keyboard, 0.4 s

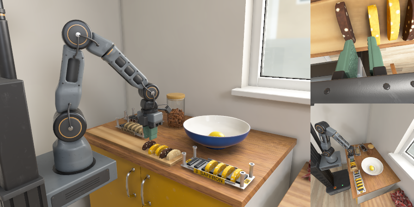R -33 381 972, 0 100 -1, 74 -1 -67, 19. Base. Camera 1362, -1 24 97, 100 3 0

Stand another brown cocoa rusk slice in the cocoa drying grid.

> a14 f8 w12
